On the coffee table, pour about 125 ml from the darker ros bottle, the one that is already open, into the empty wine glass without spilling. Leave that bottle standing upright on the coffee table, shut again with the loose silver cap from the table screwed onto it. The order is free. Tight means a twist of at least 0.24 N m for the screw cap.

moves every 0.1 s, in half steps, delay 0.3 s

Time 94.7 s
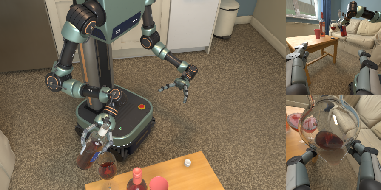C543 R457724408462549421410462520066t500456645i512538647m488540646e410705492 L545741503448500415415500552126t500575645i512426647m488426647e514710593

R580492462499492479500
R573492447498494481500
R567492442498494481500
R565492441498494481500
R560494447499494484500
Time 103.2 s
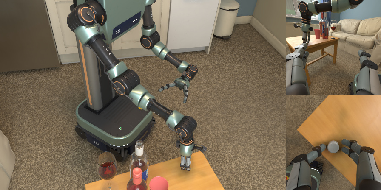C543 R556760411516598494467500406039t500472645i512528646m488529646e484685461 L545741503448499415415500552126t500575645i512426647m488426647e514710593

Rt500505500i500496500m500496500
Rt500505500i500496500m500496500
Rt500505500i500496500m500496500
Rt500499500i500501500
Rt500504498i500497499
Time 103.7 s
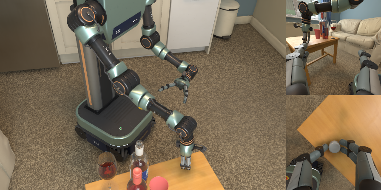C543 R556760411516598494467500405027t500480645i512522646m488524646e484685461 L545741503448499415415500552126t500575645i512426647m488426647e514710593

Rt500510496i500493498m500493498
Rt500515494i500489497m500490497
Rt500513495
Rm500490497
hold
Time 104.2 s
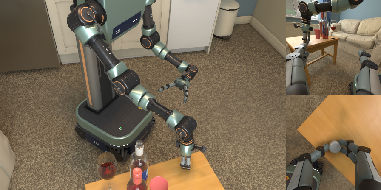C543 R556760411516598494467500405023t500482645i512521646m488523646e484685461 L545741503448499415415500552126t500575645i512426647m488426647e514710593

hold
R497496501 L500496500
R497488501e500490500 L500488500e503490499
R499476502t500508497i500493498m500493498e503476499 L499478502e503478499
R500464500e503462499 L497468501e503466499
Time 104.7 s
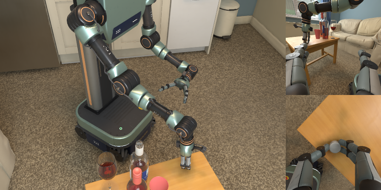C543 R556760411516599494467500405022t500482645i512521646m488523646e484685461 L545741503448499415415500552126t500575645i512426647m488426647e514710593

R499456502e503458499 L497458501e501460498
R497448501e500458500 L499450502e500458500
R497444501e500458500 L499444502e499458502
R500450500e503456499 L499450502e500458500
R499456502e503456499 L499458502e504460497
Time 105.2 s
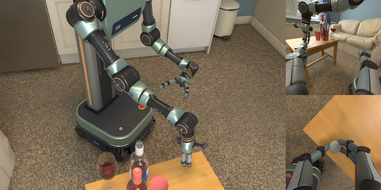C543 R556752412516598494467500406023t500482645i512521646m488523646e484676461 L545732503448499415415500552126t500575645i512426647m488426647e514701594

R499456502e503456499 L500460500e504458497
R499456502e503456499 L498458499e502458496
R499456502e503456499 L497456501e501458498
R497460501e504456497 L499458502e503460499
R497458501e504456497 L499458502e504460497
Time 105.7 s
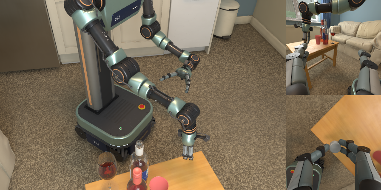C543 R556739412516598494467500406023t500482645i512521646m488523646e484665461 L545720503448499415415500552126t500575645i512426647m488426647e513689594

R500454500e503454499 L499458502e504458497
R500456500e503454499 L497458501e504458497
R497460501e503456499 L497460501e504460497
R497456501e503458499 L500456500e504460497
R497458501e503458499 L500458500e504460497
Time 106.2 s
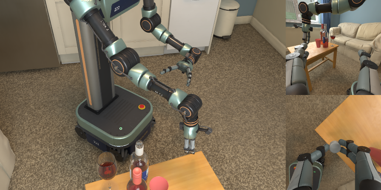C543 R556728411516598494467500406023t500482645i512521646m488523646e484653461 L545708503448499415415500552126t500575645i512426647m488426647e513678594

R499460502e503458499 L499460502e504460497
R499456502e503456499 L499458502e503460499
R499458502e503456499 L497460501e503460499
R497466501e504456497 L497466501e504460496
R499474502e506456496 L499474502e507462495
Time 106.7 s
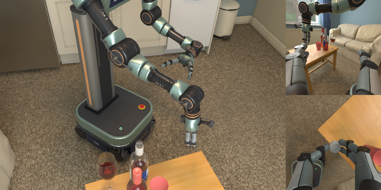C543 R556717411516598494467500406023t500482645i512521646m488523646e484642461 L545697503448499415415500552126t500575645i512426647m488426647e513667594

R499486502e505474498 L499486502e507478495
hold
hold
hold
hold
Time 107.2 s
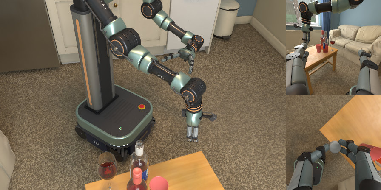C543 R556710411516598494467500406023t500482645i512521646m488523646e484635461 L545691504448499415415500552126t500575645i512426647m488426647e514660593

R489482490496492504500
R479468479489480508500
R468454466486472511500
R458442459484466514500
R446430455481462520500i500492498
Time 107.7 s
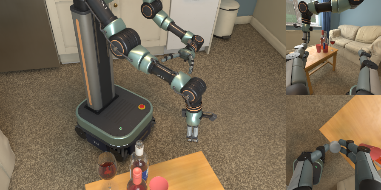C543 R555708410515599493472497404023t500482645i512521646m488523646e483636461 L545691503448499415415500552126t500575645i512426647m488426647e514660593

R437426457482460522500t500510497i500491498m500491498
R429426462485460521500t500511496i500490497m500490497
R422428463488462523500t500512496
R416432467493460523500
R411442471498460521500
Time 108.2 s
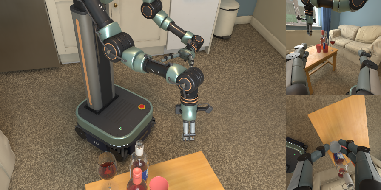C543 R541691398503598480508480402023t500482645i512521646m488522646e475640458 L545691503448499415415500552126t500575645i512426647m488426647e514660593

R404458472508458520500
R397472469517456515500
R398496462529462501500
R402514460538470487500
R411514462538482479500
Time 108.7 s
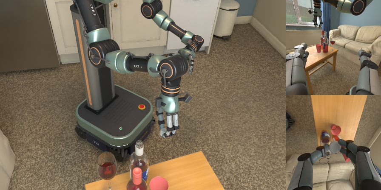C543 R517676389494597478549484414022t500482645i512520646m488522646e458641449 L545691504448499415415500552126t500575645i512426647m488426647e514660593

R428506469531490478500
R452504480522496482500t500510496i500492497m500492497
R471510490513500487500t500508497i500493498m500494498
R487508496505500494500
R496502500
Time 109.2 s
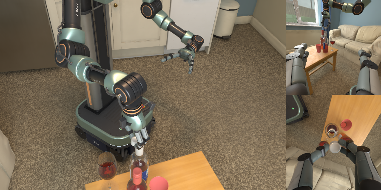C543 R494679379509599507565500424022t500482645i512520646m488522646e436630435 L545691503448500415415500552126t500575645i512426647m488426647e514660593

hold
hold
hold
hold
hold
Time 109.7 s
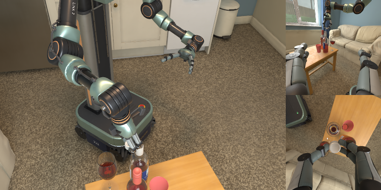C543 R491680378513598512565500424023t500481645i512520646m488522646e435630434 L545691503448499415415500552126t500575645i512426647m488426647e514660593

R500496504
hold
hold
R508498511
R518502518
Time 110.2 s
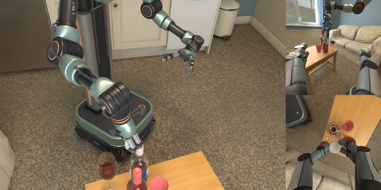C543 R491680378513598511565500424023t500481645i512520646m488522646e435630434 L545691503448499415415500552126t500575645i512426647m488426647e514660593

R524504523
R525504526
R525504526
R524508523
R516514517
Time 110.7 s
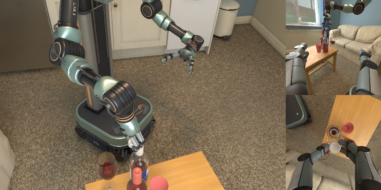C543 R496681382513599511565500424023t500481645i512520646m488522646e437632436 L545691503448499415415500552126t500575645i512426647m488426647e514660593

R508518511
R502518505
R499514502
R499510502
R499506502
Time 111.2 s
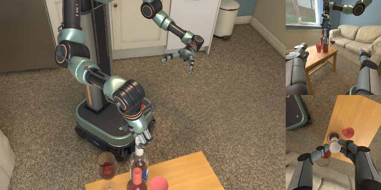C543 R500686386513599511565500424023t500481645i512520646m488522646e440635439 L545691503448499415415500552126t500575645i512426647m488426647e514660593

hold
hold
hold
R498502504
R498506504
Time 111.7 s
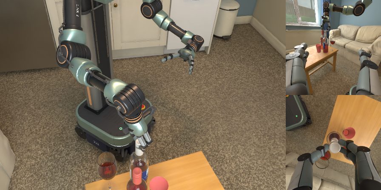C543 R500688386513598512565500424023t500481645i512520646m488522646e440635439 L545691503448499415415500552126t500575645i512426647m488426647e514660593

R501506503
R501504503500502500500
R498504504500516500500t500509497m500493498
R498502504500532500500t500511496i500492497m500492498
R500502504500546500500t500512496i500491497m500491498 L500498500
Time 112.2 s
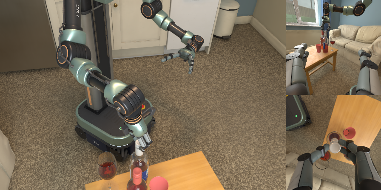C543 R500689386513598511565500424023t500481645i512520646m488522646e440636439 L545691503448499415415500552126t500575645i512426647m488426647e514660593

R500504504500556500500t500513496i500490497m500490498
R500502504500564500500
R500502504500568500500
R500502504500570500500
R500504504501570498500
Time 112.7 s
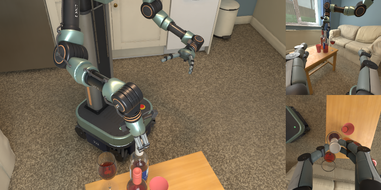C543 R500689386516599505532500405022t500482645i512520646m488522646e435637441 L545691503448499415415500552126t500575645i512426647m488426647e514660593

R501504503501570498500
R501502503502570501500
R501502503502568501500
R500504504500566500500
R500504504500556500500
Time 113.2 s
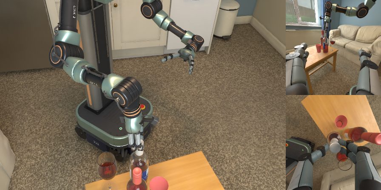C543 R501689386517598494469500405022t500482645i512520646m488523646e433639443 L545691503448499415415500552126t500575645i512426647m488426647e514660593

R500502504500546500500
R499502502500528500500
hold
hold
hold
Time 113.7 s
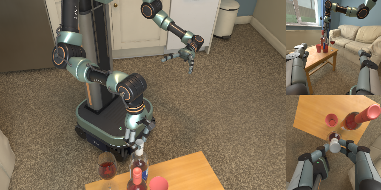C543 R501689386512598486426500433022t500482645i512520646m488523646e434641445 L545691503448499415415500552126t500575645i512426647m488426647e514660593

R500500504t500518492i500485495m500485495
R500498504t500516494i500487496m500487496
R498498504t500505498i500496499m500495499
Rt500499500i500501500m500501500
Rt500498500i500502500m500502500
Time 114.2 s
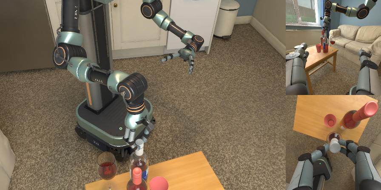C543 R501689386511598486425500434022t500482645i512520646m488522646e435641445 L545691503448499415415500552126t500575645i512426647m488426647e514660593

Rt500497500i500503500m500504500
Rt500496500i500504500m500504500
Rt500491500i500507500m500507500
Rt500492500m500503500
Ri500503500m500500501
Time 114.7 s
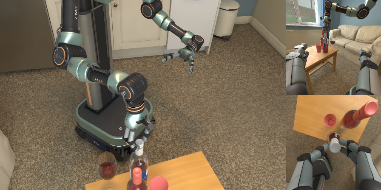C543 R501689386511598487425500434028t500479645i512524646m488526646e434641445 L545691503448499415415500552126t500575645i512426647m488426647e514660593

Rm500499500
R499496502500498500500i500499500m500499500
R495496502502482501500
R493496501504460504500
R494496499505438507500
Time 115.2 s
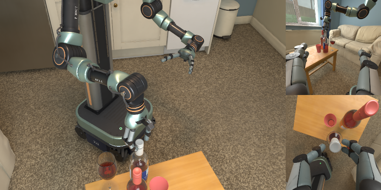C543 R501689386511598487425500434041t500471645i512529646m488529647e434641445 L545691503448499415415500552126t500575645i512426647m488426647e514660593

R498496499506418510500
R500496500504410513500
R502496501503412513500
R504496502501410512500
R502496501496408512500
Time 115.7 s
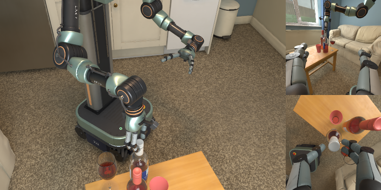C543 R500689386509600497470500405041t500471645i512529646m488529646e439639442 L545691503448499415415500552126t500575645i512426647m488426647e514660593

R499496502496410507500
R498496504498410504500
R498498504500410500500
R499498502500410500500
R499498502500408500500
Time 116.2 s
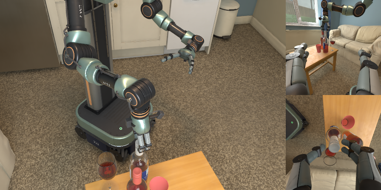C543 R500689386500600500552500415041t500471645i512529646m488529646e445638442 L545691503448499415415500552126t500575645i512426647m488426647e514660593

R501498503500408500500
R499498502500410500500
R499496502498412499500
R499496502498410499500
R499498502500410500500
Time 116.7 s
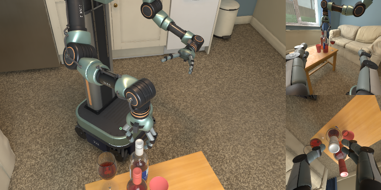C543 R500689386500600500599500485041t500471645i512529646m488529646e445638442 L545691503448499415415500552126t500575645i512426647m488426647e514660593

R499498502500408500500
R499498502500408500500
R499498502500410500500
R499496502500410500500
R499496502500410500500
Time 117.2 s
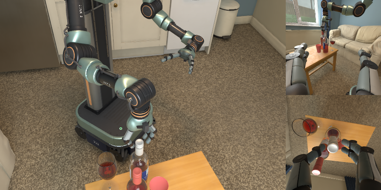C543 R500689386500600500576500565041t500471645i512529646m488529646e445638442 L545691503448499415415500552126t500575645i512426647m488426647e514660593

R499498502500408500500
R499498502498410499500
R501496503498414499500
R498496504500428500500
R498498504500448500500t500504500i500496500m500496500
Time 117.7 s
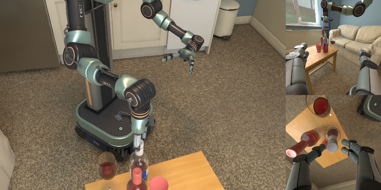C543 R500689386500600501500499600041t500471645i512529646m488529646e445638442 L545691503448499415415500552126t500575645i512426647m488426647e514660593

R499498502500474500500t500505500i500495500m500495500
Rt500505500i500495500
Rt500505500i500495500m500495500
Rt500499500i500495500m500495500
Ri500495500m500495500
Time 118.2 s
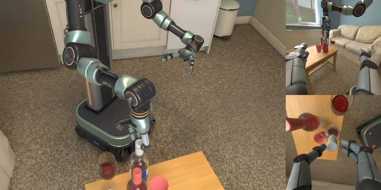C543 R500689386500600500453500588034t500474645i512525646m488525646e445638442 L545691503448499415415500552126t500575645i512426647m488426647e514660593

Rt500498500i500495500m500495500
Ri500495500m500495500
Ri500495500m500495500
Ri500495500m500495500
Ri500501500m500495500
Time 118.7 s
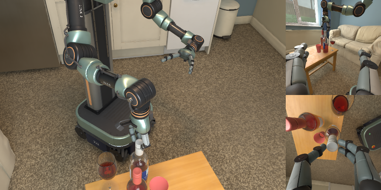C543 R500689386500600500453500588028t500473646i512518646m488518646e445638442 L545691503448499415415500552126t500575645i512426647m488426647e514660593

Rt500506499i500496499m500497499
Rt500516495i500490496m500491496
Rt500519493i500486494m500488494
hold
Rt500517494i500485495m500487495
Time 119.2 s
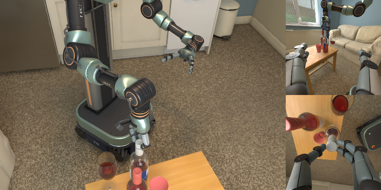C543 R500689386500600500453500588024t500474646i512516647m488515647e445638442 L545691503448499415415500552126t500575645i512426647m488426647e514660593

hold
hold
hold
hold
R497496501
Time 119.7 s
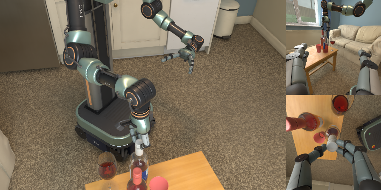C543 R500689386500600501453500588021t500476645i512515647m488514646e445638442 L545691503448499415415500552126t500575645i512426647m488426647e514660593

hold
hold
hold
R499500502498522499500
R499502502498550499500
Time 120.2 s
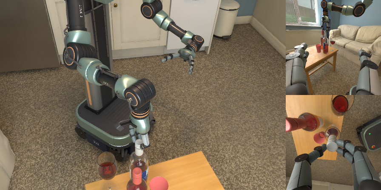C543 R500689386500600501453499588021t500476645i512515647m488514646e445638442 L545691503448499415415500552126t500575645i512426647m488426647e514660593

R499502502500576500500
R499502502502598501500m500488495
R498504504500604500500t500520493i500484493m500486494
R498504504500608500500t500522492i500482492m500484494
R496502503500608500500t500524490i500480491m500483492
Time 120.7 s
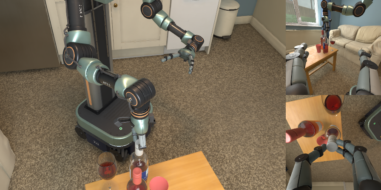C543 R500689386500600500495500600021t500476645i512515647m488514646e445638442 L545691503448499415415500552126t500575645i512426647m488426647e514660593

R496504503502610501500m500483493
R496504503502608501500
R498504504500608500500
R498504504500610500500
R498504504502608501500
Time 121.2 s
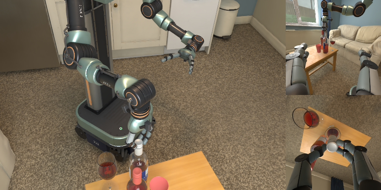C543 R500689386500600500582500557021t500476645i512515646m488513646e445638442 L545691503448499415415500552126t500575645i512426647m488426647e514660593

R498504504502608501500
R498504504500608500500
R498504504500608500500
R497506505500608500500
R497506505502610501500
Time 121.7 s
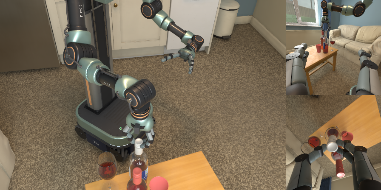C543 R500689386500600500591500458021t500476645i512515646m488513646e445638442 L545691503448499415415500552126t500575645i512426647m488426647e514660593

R498506504502606501500
R498508504502610501500
R500512504500606500500
R499514506500606500500
R499518506502604501500
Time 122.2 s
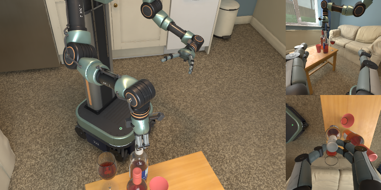C543 R500690385500600500511500401021t500476645i512515646m488513646e445638442 L545691503448499415415500552126t500575645i512426647m488426647e514660593

R500518504503588499500
R500518504503568499500
R497518505502556501500
R499516506502554501500
R500516504502556501500
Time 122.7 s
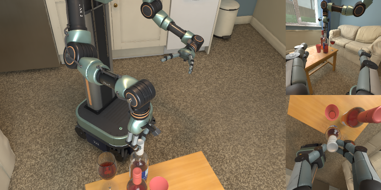C543 R500690385500600499428500430020t500476645i512515646m488513646e445638443 L545691504448499415415500552126t500575645i512426647m488426647e514660593

R499516502502556501500i500481493
R496516503502554501500
R496516503502554501500
R495516502502552501500
R494516504502544501500
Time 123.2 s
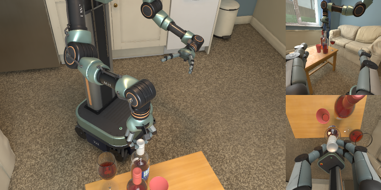C543 R501690386500600499403500475020t500476645i512515646m488513646e446639443 L545691504448499415415500552126t500575645i512426647m488426647e514660593

R494516504502528501500
R496516504
hold
hold
R496506507
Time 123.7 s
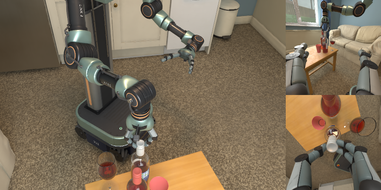C543 R501690385500600499401500512020t500476645i512515646m488513646e445638443 L545691504448499415415500552126t500575645i512426647m488426647e514660593

R496498507t500518494i500486495m500487495
R498498504t500506498i500495498m500495498
Rt500499500i500501500m500501500
Rt500498500i500502500m500502500
Rt500497500i500503500m500503500
